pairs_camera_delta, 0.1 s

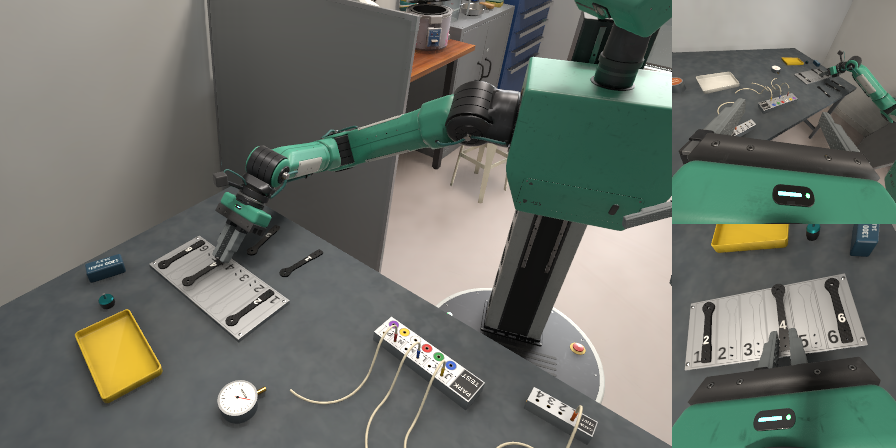R -239 64 1018, -47 88 4, -75 -42 52, 15. L 463 35 699, -96 27 11, -10 -66 75, 110. Base. Camera 721, 0 -78 -62

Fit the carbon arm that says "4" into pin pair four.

R: position x=+0 y=+2 z=+2 rotation rx=+0.0 ry=+0.0 rz=+0.3 grip=-15 | L: position x=+0 y=+0 z=+0 rotation rx=+0.0 ry=-0.1 rz=+0.0 | base forward=+0 left=+0 turn_left=+0.0
